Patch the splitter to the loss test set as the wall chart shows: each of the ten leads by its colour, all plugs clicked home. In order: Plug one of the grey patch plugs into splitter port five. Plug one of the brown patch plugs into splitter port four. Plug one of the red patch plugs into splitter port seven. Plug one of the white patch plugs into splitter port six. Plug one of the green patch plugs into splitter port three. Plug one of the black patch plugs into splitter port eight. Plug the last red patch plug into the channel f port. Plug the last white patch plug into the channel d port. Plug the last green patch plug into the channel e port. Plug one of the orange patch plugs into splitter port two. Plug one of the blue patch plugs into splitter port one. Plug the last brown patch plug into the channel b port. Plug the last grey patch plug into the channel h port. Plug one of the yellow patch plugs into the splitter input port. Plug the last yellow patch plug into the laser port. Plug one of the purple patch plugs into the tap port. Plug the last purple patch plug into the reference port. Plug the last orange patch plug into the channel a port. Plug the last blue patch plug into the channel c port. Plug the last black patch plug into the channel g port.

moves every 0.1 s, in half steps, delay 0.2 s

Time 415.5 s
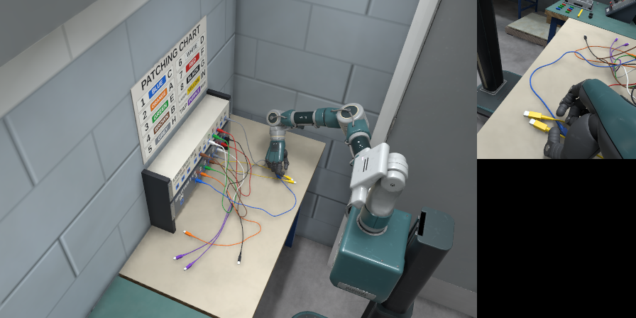C546 R562833549535591479459495409011t517529607i517566608m507544574r490540566l479539559e614756544

R506496506507500504500t499493501i499506501
R506496506507500504500
R506496506504500505500
R505496508504500505500
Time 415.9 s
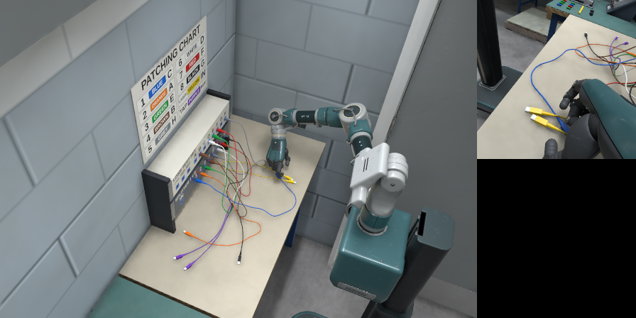C546 R563832552532593483459497409032t516515608i516579609m507544574r490540566l479539559e616756544

R505498508505500503500
R504498505505500503500
R503496502505500503500
R503496502
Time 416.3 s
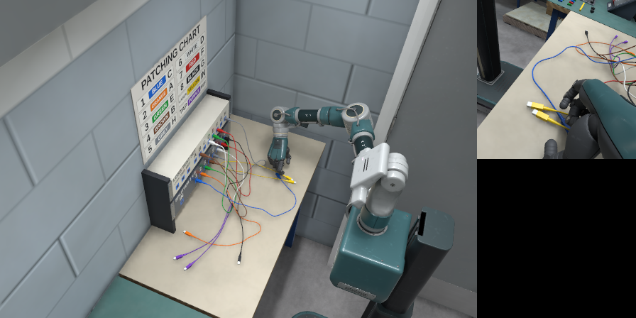C546 R563832553530594485459499409032t516515608i516579609m507544574r490540566l479539559e618756544

R502498501502500501500
R503498499502500501500
R501498498
hold
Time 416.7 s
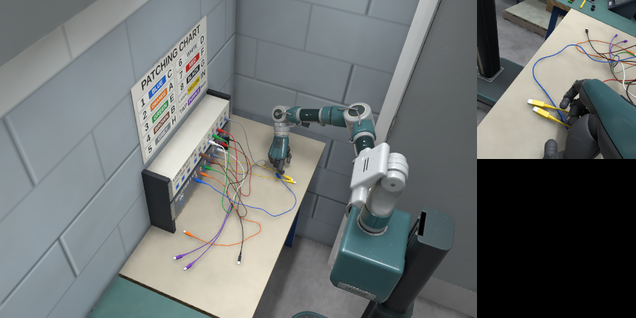C546 R564832555528595487459500409032t516515608i516579609m507544574r490540566l479539559e619755544

hold
hold
R504510493499500502500
R507522492
R509528494497500501500
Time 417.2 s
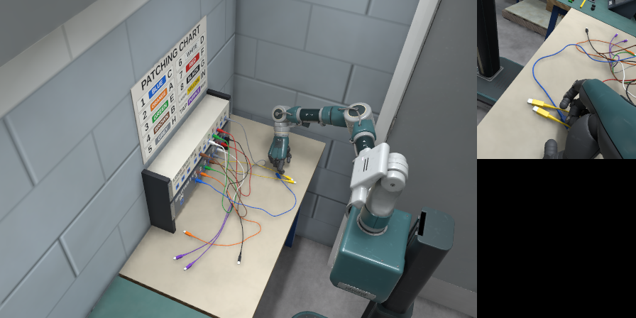C546 R564832555528595487459500409032t516515608i516579609m507544574r490540566l479539559e619755544

R506526494
R503524495
R502520497
R502512497
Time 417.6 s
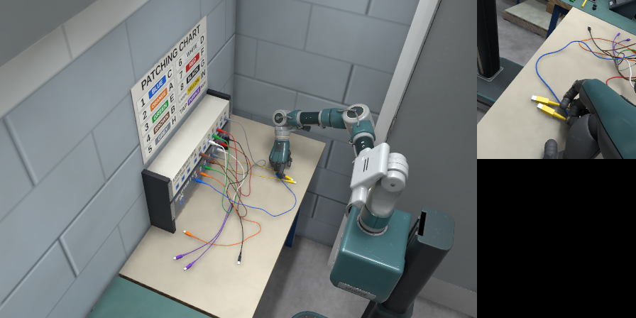C546 R565837554528595486459498409032t516515608i516579609m507544574r490540566l479539559e619757544

hold
hold
hold
R509498505
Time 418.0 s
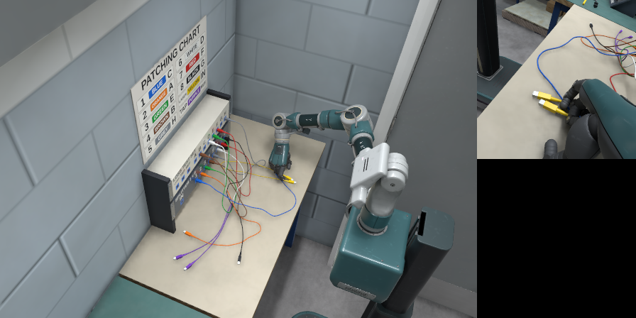C546 R565840553528595486459498409032t516515608i516579609m507544574r490540566l479539559e618758544

R513498513i500501500
R520500514
R523500512
R525498513
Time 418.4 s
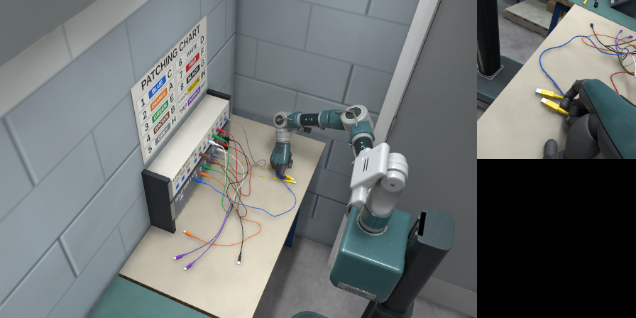C546 R567840556528595486459498409032t516515608i516580609m507544574r490540566l479539559e618758544

R522498513
R517498518
R513498522
R510498522
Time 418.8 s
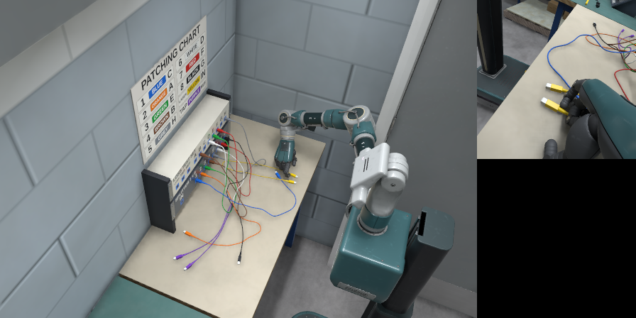C546 R572840559528595486459498409032t516515608i516580609m507544574r490540566l479539559e620758544

R510498522500500500500
R510498522
R509498520
R505498510
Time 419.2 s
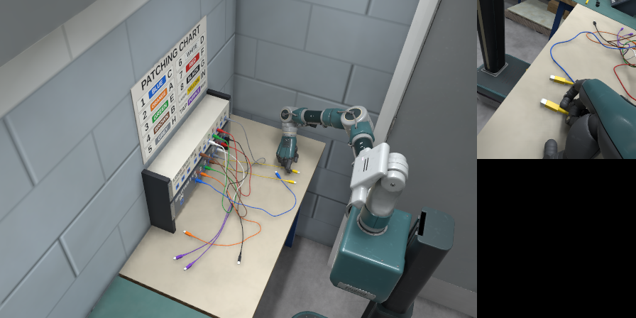C546 R574840565527595486458498409032t516515608i516580609m507544574r490540566l479539559e617759544

hold
R502498497
hold
hold
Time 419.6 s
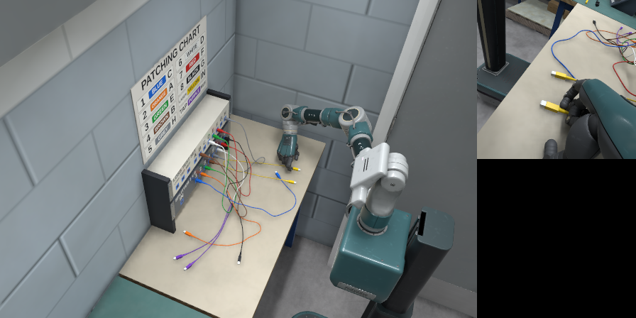C546 R574840567527595486459498409032t516515608i516580609m507544574r490540566l479539559e617760544

R500484493t500501499i500498499
R497470489t501507498i501492498
R491468480498496499500t502511499i502488499
R487474471496494495500t501510499i501489500
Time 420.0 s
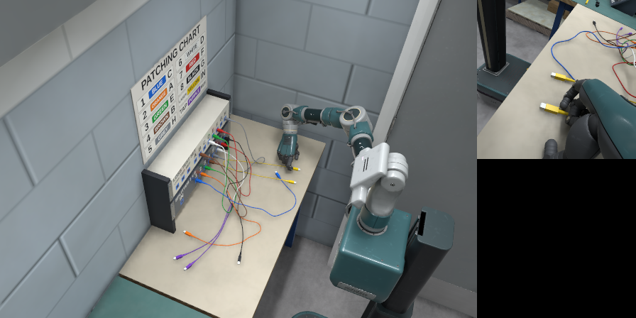C546 R574837566527595486459498409029t516517607i516577608m507544574r490540566l479539559e618758544

R481484465495492492500t501509499i501489500
R481490465495492492500t501506500i501495500
R480492464495492492500i501496500
R481492463494490494500t500500501i500499500
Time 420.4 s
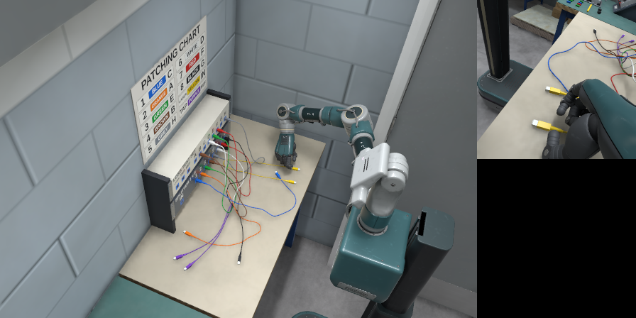C546 R571834561532594485463497407012t517528606i518564608m507544574r490540566l479539559e618758544

R481492463494490494500t500500498i501493497m500500499r500500499l500500499
R482494464497492493500t500499500i500499500m499500500r500500501l501500500
R481496463497492493500t500501499i500499500r500500501
R482498464498494496500t501509497i501495498m500500499r500500498l500500499e477494503
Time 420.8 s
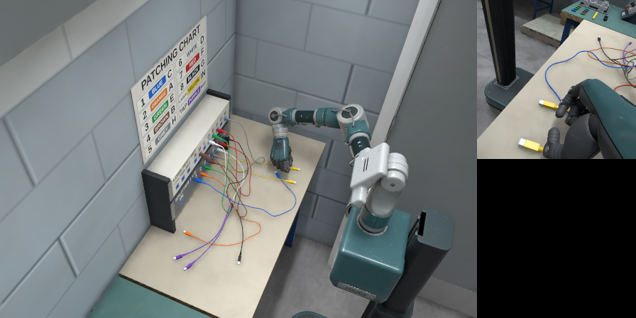C546 R567832554537591483469495405007t518530606i518559606m507544573r490540565l478539559e614757544

R484502465t500502500i500502500m500500501r500500499l500500501
R486502468498498499500i499503501r500500501l500500501
R494502480r500500501l500500501
R498500492500500500500
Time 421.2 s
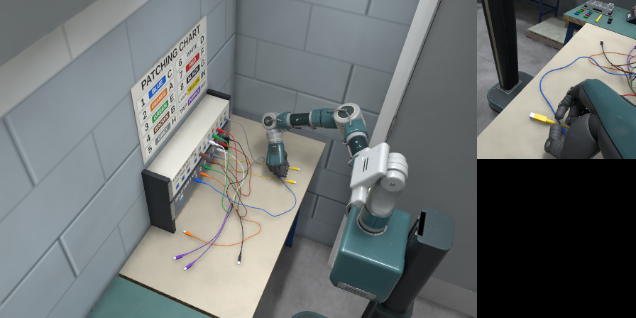C546 R563833546540590484472495404002t518534605i519559606m506544574r490540565l479539559e611756544

R502500497
hold
R504500498
R511506493499496495500
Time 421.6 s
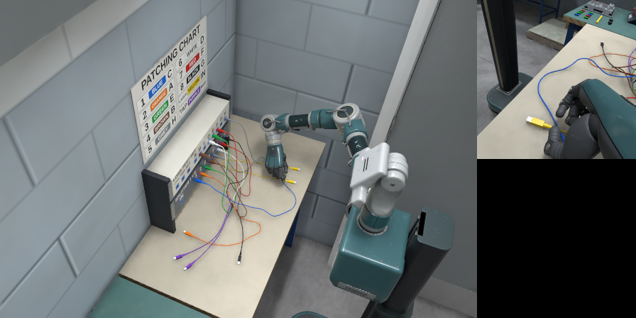C546 R563833545541590483473495404006t518532606i518562608m506544575r490540566l478539560e610756544

R522516487495494490500
R525524485493492489500
R525528485493492489500
R518528490495494492500
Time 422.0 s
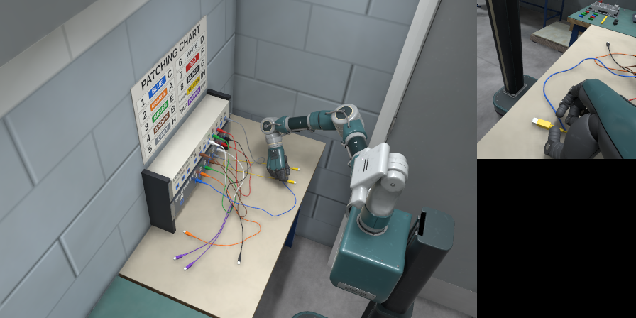C546 R566835544545587482475493403006t518532606i518562608m506544575r490540566l478539560e609757544

R509524494498496496500
R502514497
R502504497
hold
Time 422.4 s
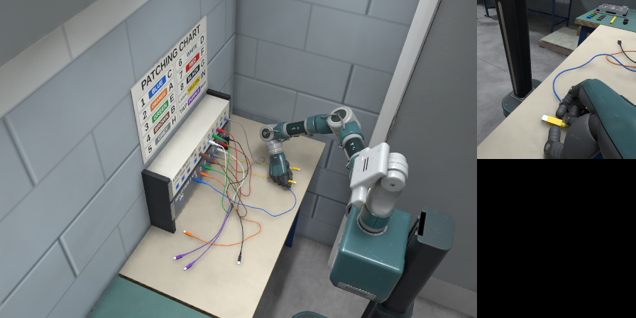C546 R569841542550584482479491403006t519532606i518562608m506544575r490540566l478539560e606760544

Rt498500501
Rt498502501i500497500
Rt499504501i501495500
R502500497
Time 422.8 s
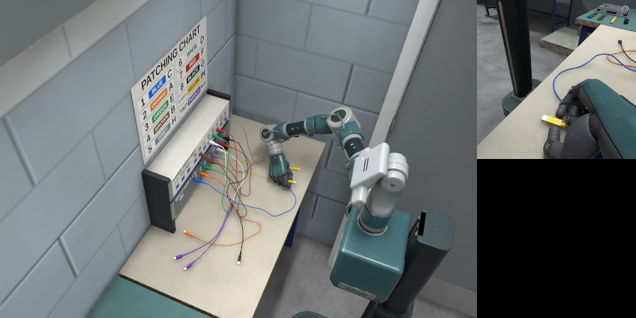C546 R569841542550585482479491403006t519533605i518562608m506544575r490540566l478539560e606760544

Rt499503501i501495500
Rt499498500i500499499
Rt499502498i500496497m500500498r500500499l500500498
Rt500506497i501493496m500500497r500500497l501500497
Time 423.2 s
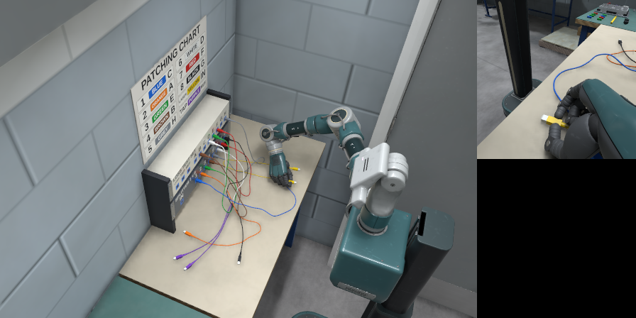C546 R569841542550585482479491403000t519536606i519558608m506544574r490540566l478539560e606760544

Rt500507497i501492496m500500497
Rm500500497r500500497l501501497
Rm500500497r500500497
Rm500500497l501500498
R501502498m500500497r500500497l500500498
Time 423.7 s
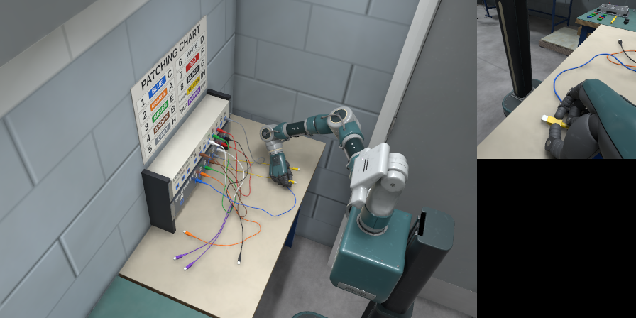C546 R569841542550585482479491403000t518536605i519557607m506544571r490540562l479540556e606760544

hold
R501500498m500500497r500501497l500500498
hold
Rm500500497r500501498l500501498
hold
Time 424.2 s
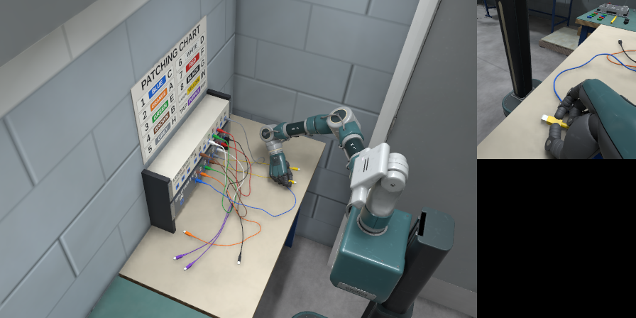C546 R569841542550585482479491403000t519536605i518557608m506544565r490541558l479540553e606760544

hold
R501496498t500510495i502489494m500501499r499502499l500501499
R502490497t501512494i503487493
R501472494502498501500t501511495i503488494m500501499
R500454488503492502500t500507497i501492496r500501499
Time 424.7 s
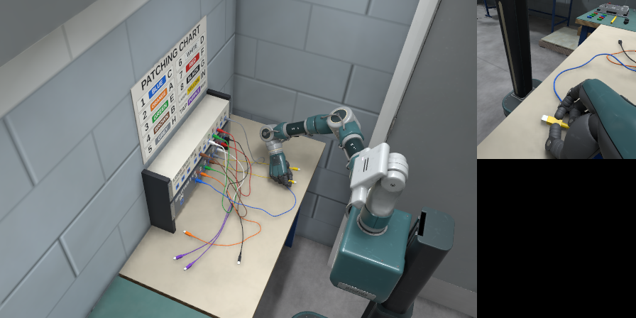C546 R569840542550584482479491403000t518536606i518557608m506545563r490543556l478541551e607760544

R496448472508476507500t500506497i501494496
R492454455513460513500i501493496
R490460447513452517500i501494496
R489464444512448519500
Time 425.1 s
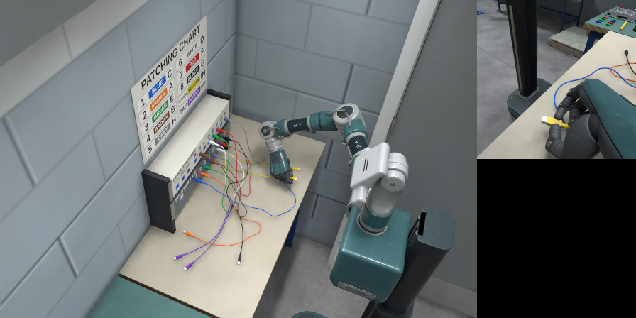C546 R568831538548588495496496400000t518535606i518556608m506545563r490543556l478542551e612755544

R489468444509446520500
R490468443507446519500
R490470443501444517500t501507497i502492496e491482499
R489474442498444515500i502493496e478484498
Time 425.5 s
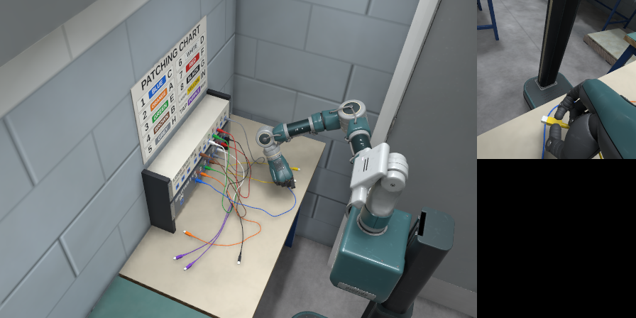C546 R565824527532593517535506406000t518536606i518556608m506545563r490543556l478542551e613752544

R488478443496444511500t501508496i502492495e469486497
R488478443495444509500t501509495i501491494e463486496
R489480442492442505500t501511494i501489493
R487482441492442502500t501512494i501488493
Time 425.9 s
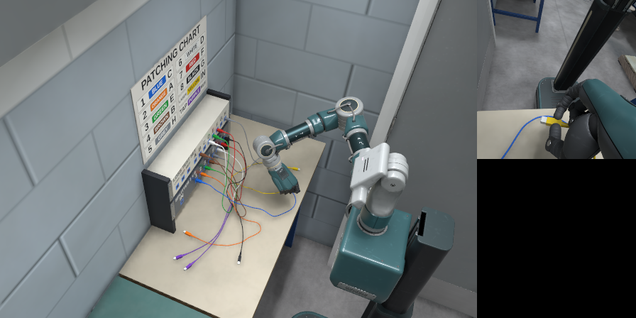C546 R561819516514596525569508428000t518536606i519556608m506545563r490543556l478542551e607748543

R486484442492442502500t502514493i503487492
R486484442491444499500
R488484443492444498500i500486491
R486484442492444498500t502514492i503486491e437482481
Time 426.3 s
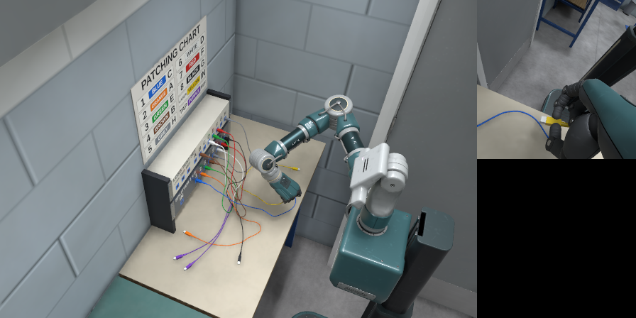C546 R558816504502598522593506463000t518536606i518556608m506545563r490543556l478542551e595745542

R485482440492442498500
R483480439494442499500
R479478438496442500500e430468465
R476478436498444503500e427454454
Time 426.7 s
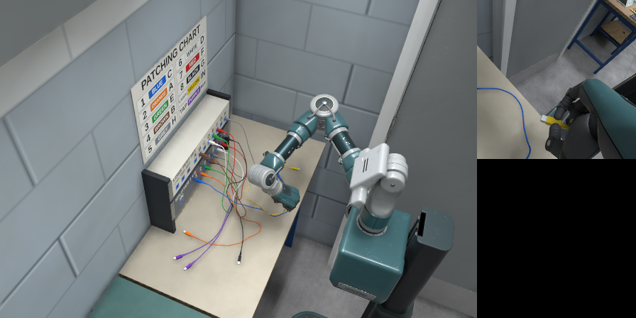C546 R554812491496599516600504505000t518536606i520556608m506545563r490543556l478542551e581742536

R473474432499444506500e430450446
R470470430499444509500t502513493i502487492e437440438
R465466430500444512500t502514492i502486491e445442436
R461466430498444515500e454456442
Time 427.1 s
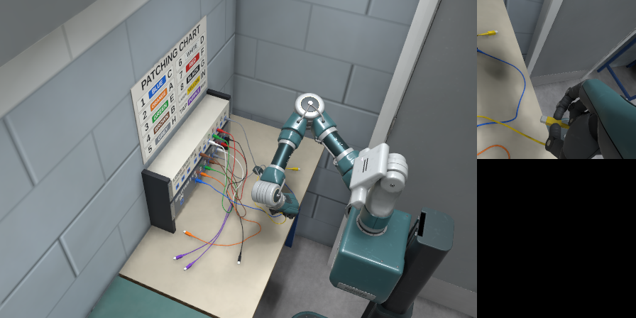C546 R548807477486598511589508545000t518536606i519556609m506545563r490543556l478542551e565730525

R459466429495446516500t501511494i502490493e463470452
R461464430495446516500t501507497i502493496
R463466431493448515500
R463468433492450514500
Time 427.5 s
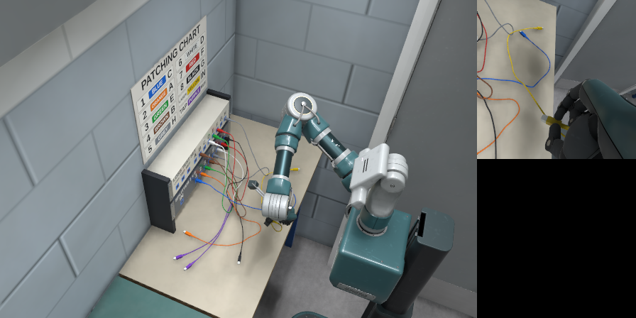C546 R538799462473596500562517576000t518536606i518556608m506545563r490543556l478542551e556722513

R469474446494460510500
R481480463496472507500
R491490480497486505500
R498496492
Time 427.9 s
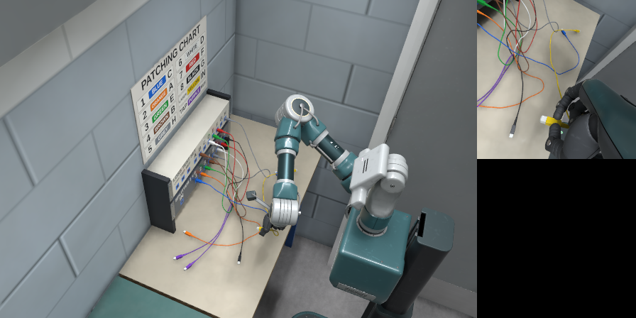C546 R532794451468594488537524589000t518536606i520556609m506545563r490543556l478542551e553720508

hold
R502500497500500500500
hold
hold
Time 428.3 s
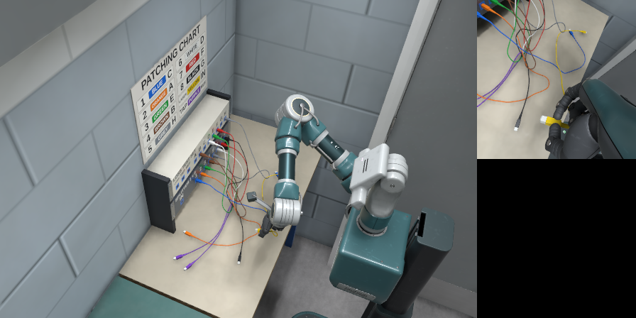C546 R531793450467593485533526591000t518536606i520556609m506545563r490543556l478542551e553720508

hold
R499502497
hold
hold
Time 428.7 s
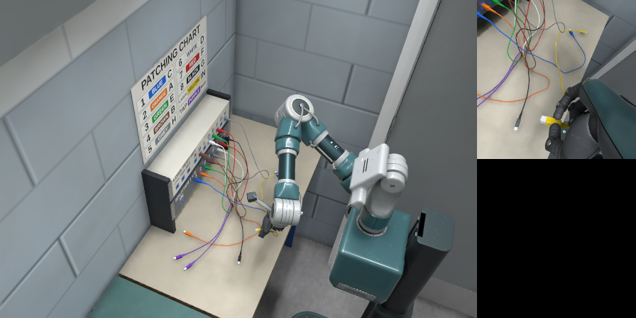C546 R531794450467593485533526591000t518536606i520556609m506545563r490543556l478542551e553720508

hold
hold
hold
hold
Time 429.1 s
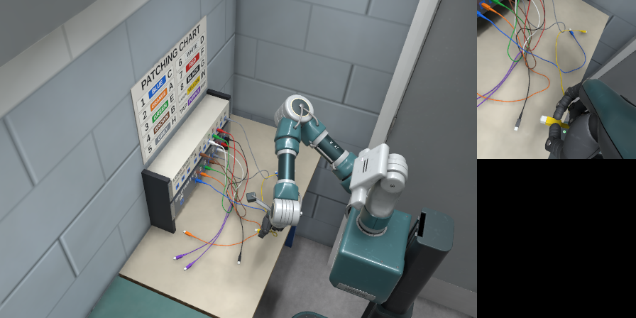C546 R531794450467593485533526591000t518536606i520556609m506545563r490543556l478542551e553720507

hold
hold
hold
hold
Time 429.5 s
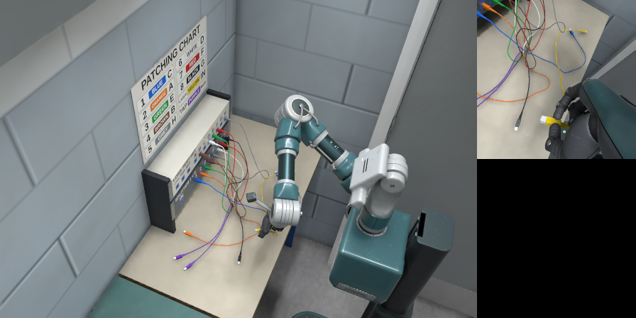C546 R531794450467593485533526591000t518536606i520556609m506545563r490543556l478542551e553720507

hold
hold
hold
hold
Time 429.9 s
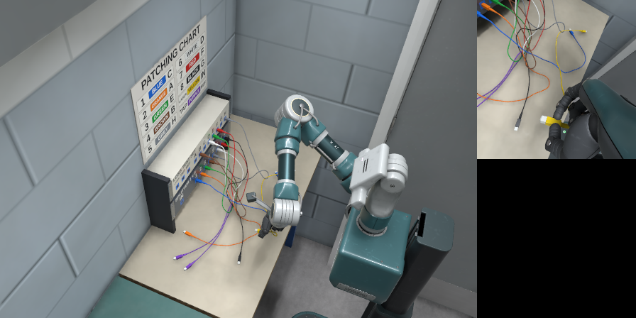C546 R531794450467593485533526591000t518536606i520556609m506545563r490543556l478542551e553720507

hold
hold
Rt502507497i500493496
hold
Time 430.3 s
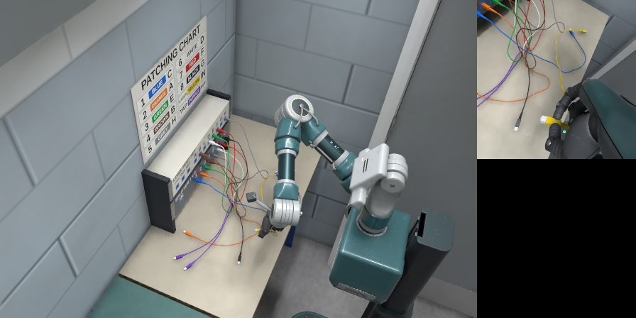C546 R531794450467593485533526591000t518536606i520556609m506545563r490543556l478542551e553720507

hold
hold
hold
hold
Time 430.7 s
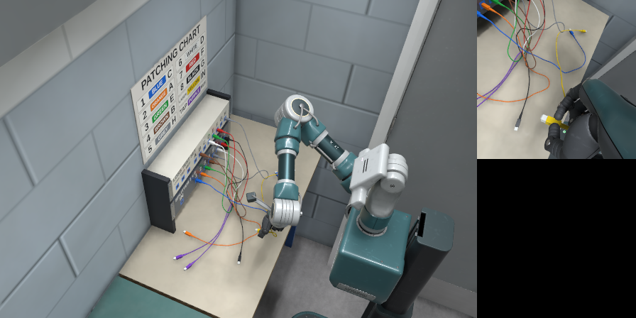C546 R531794450467593485533526591000t519536607i519556608m506545563r490543556l478542551e553720507

hold
hold
hold
hold
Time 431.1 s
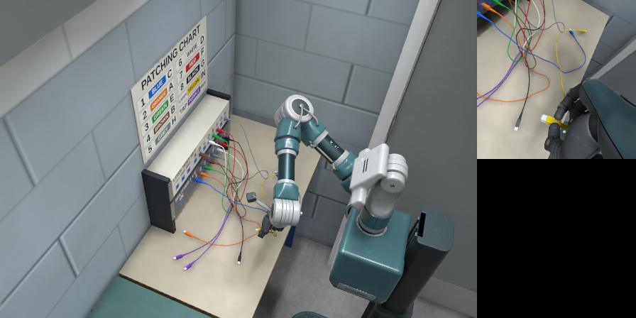C546 R531794450467593485533526591000t519536607i519556608m506545563r490543556l478542551e553720507

hold
hold
hold
hold
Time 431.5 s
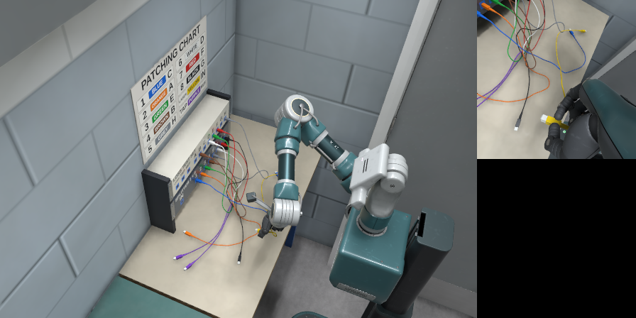C546 R531794450467593485533526591000t519536607i519556608m506545563r490543556l478542551e553720507

hold
hold
hold
hold
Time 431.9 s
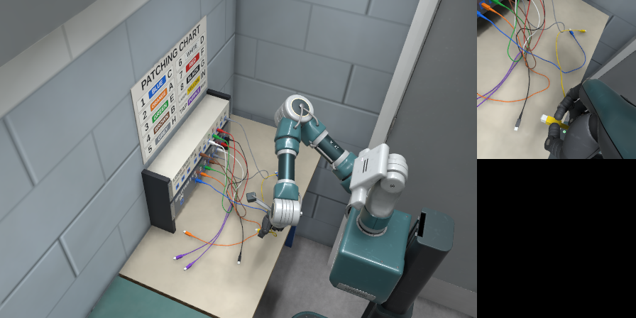C546 R531794450467593485533526591000t519536607i519556608m506545563r490543556l478542551e553720507

hold
hold
hold
hold
